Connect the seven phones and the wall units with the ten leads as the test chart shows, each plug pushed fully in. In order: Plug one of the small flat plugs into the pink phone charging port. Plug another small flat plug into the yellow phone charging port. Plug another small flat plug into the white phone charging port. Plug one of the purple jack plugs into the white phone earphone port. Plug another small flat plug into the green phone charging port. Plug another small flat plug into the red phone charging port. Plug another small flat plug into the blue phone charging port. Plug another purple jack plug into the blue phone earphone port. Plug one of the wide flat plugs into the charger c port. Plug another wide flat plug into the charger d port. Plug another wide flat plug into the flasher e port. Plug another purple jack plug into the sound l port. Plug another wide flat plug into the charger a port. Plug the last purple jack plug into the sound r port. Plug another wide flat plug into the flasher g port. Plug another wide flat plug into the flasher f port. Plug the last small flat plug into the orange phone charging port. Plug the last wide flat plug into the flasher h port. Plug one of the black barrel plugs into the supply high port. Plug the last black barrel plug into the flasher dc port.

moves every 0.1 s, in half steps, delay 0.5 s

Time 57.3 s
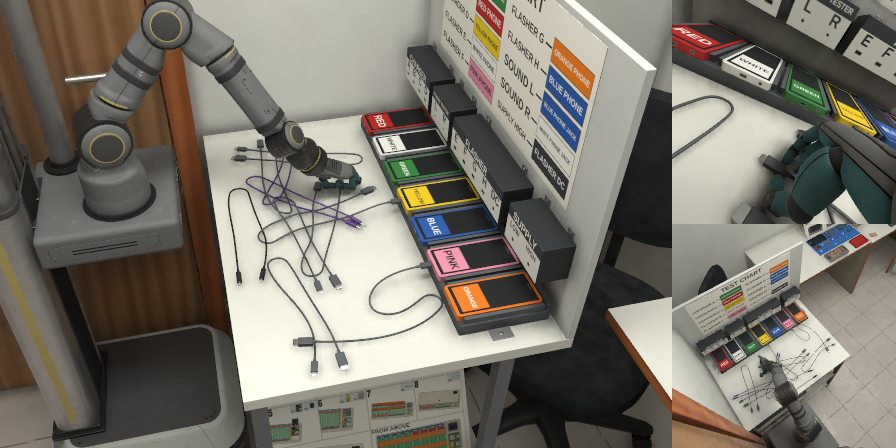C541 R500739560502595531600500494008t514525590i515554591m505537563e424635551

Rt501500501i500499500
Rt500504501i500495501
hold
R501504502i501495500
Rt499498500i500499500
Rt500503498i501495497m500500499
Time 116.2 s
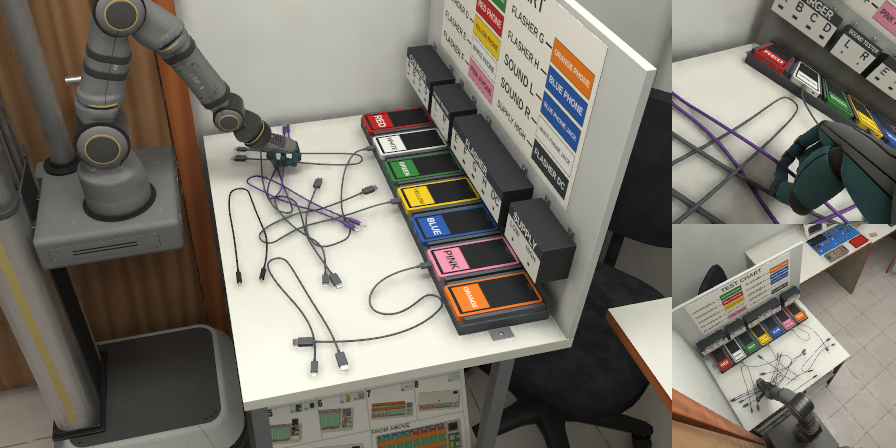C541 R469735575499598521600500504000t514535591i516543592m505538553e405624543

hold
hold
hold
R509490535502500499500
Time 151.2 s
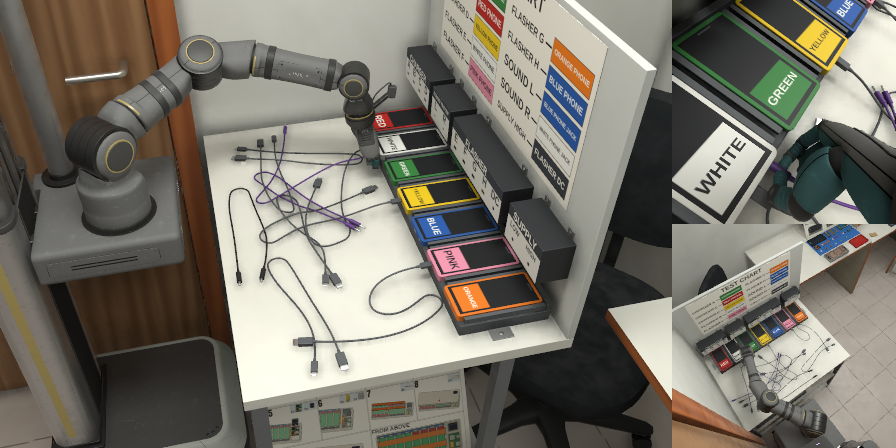C541 R519732580509580559513557419000t514531590i516545592m505538552e431668571

R500498500t500498500i500502500
R493500499t500498500i500502500
R486500497t500498500i500502500
R477500497t500494500i499508499m500499504e478492516
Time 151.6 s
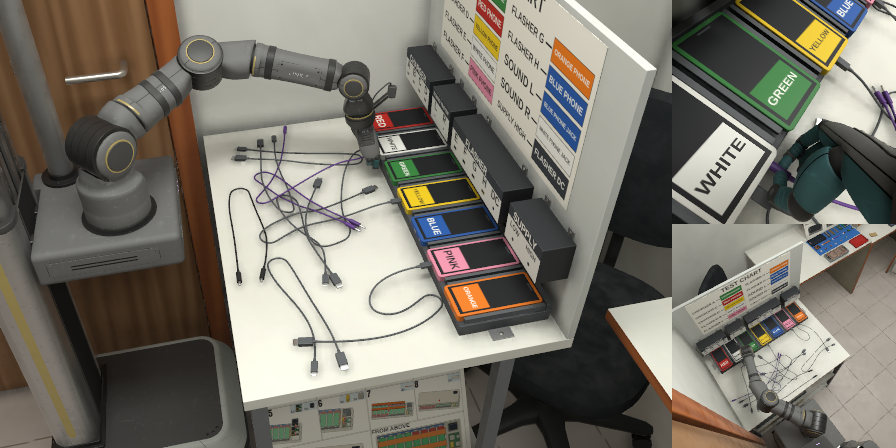C541 R519732580509580559513557419000t514530590i516545592m505538552e431668571

R473498494t500495500i499507499m500499505e477490517
R479498496t501498500m500500505
Ri500501500m500500505
Rm500500504
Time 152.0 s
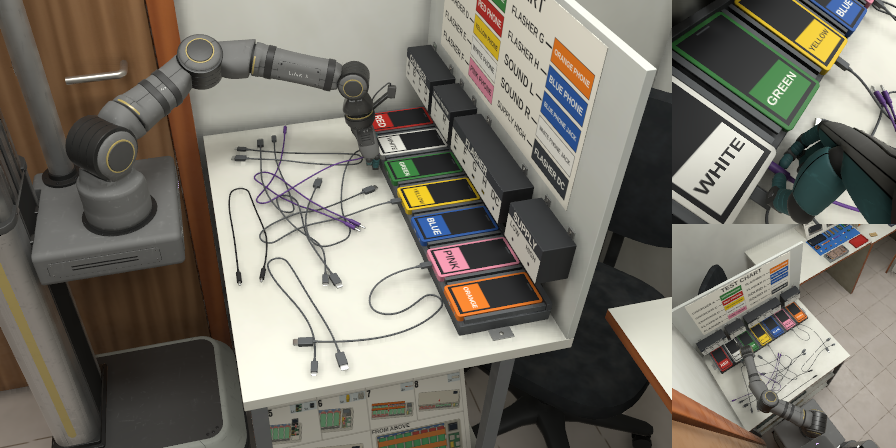C541 R518732580509580559513557419003t514528590i515548592m505538552e431667572

Rm500499504
hold
hold
hold
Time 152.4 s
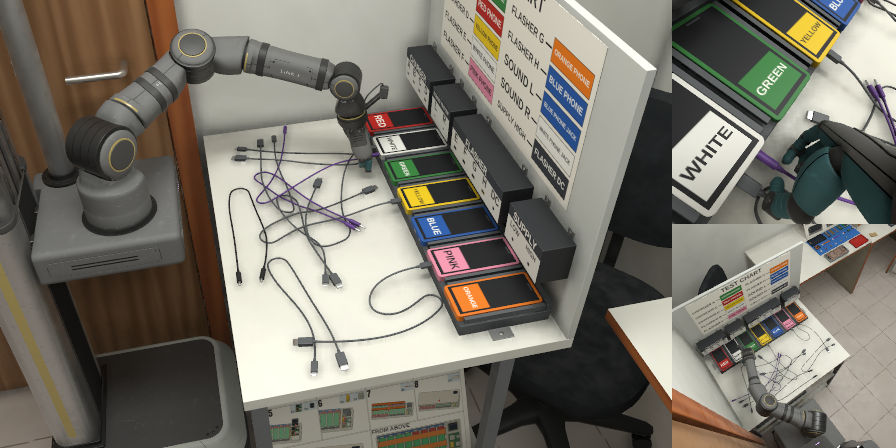C541 R514732580509580559513558419010t514524590i515555591m505537558e427665574

R499488498
R494474496
R484462494
R470450491
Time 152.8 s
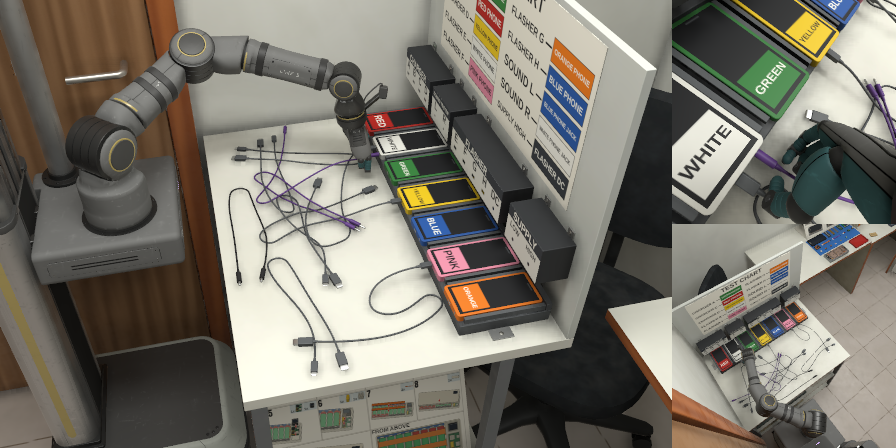C541 R514732580509580559513557419009t514524590i515555591m505536562e427665574

R457424490499500503500
R446398486e444442502
R442382486e438438498
R444384485e440442493
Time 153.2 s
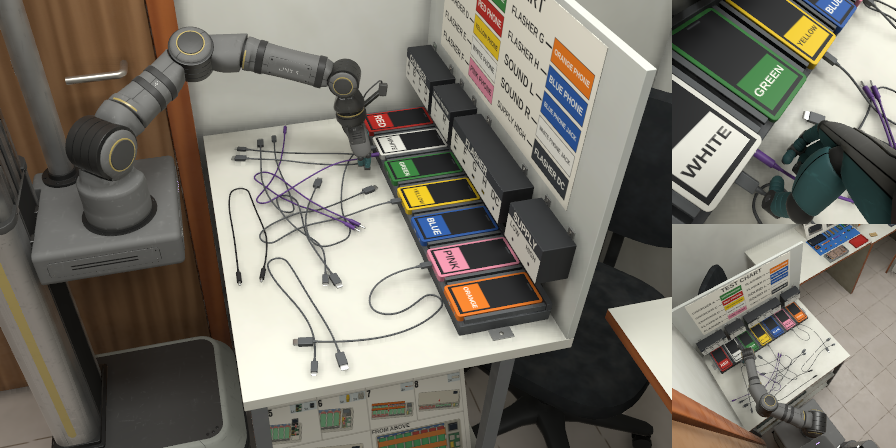C541 R514730579509580559513557419009t514524590i515555591m505536562e426664574

R460418489
R480458493
R494486496
hold
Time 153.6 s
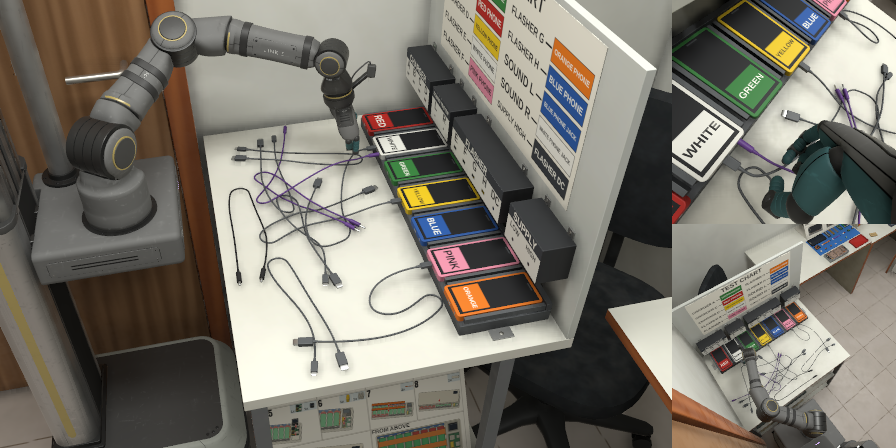C541 R505713577509581558513557419009t514524590i515555591m505536562e417654575

hold
hold
B500496500
B500486500
